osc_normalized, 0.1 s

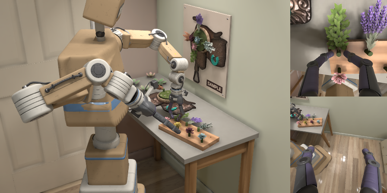R 263 -392 411, 53 42 -74, 61 -79 -2, 126, tips 0 -74 146, 0 74 147. L 340 320 44, -3 -2 -100, 70 -71 0, 25, tips 0 21 146, 0 -20 147. Base. Camera 256 -1435 983, -4 91 -42, 100 3 -3

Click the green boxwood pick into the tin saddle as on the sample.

[0.000, 0.000, 0.000, 0.000, 0.000, 0.000, -1.00, 0.000, 0.000, 0.000, 0.000, 0.000, 0.000, 0.000, 0.000, 0.000, 0.000, 0.000, 0.000, 0.64, 0.000, -0.018, 0.000, 0.000, 0.021, 0.000, 0.000, 0.000, 0.000]
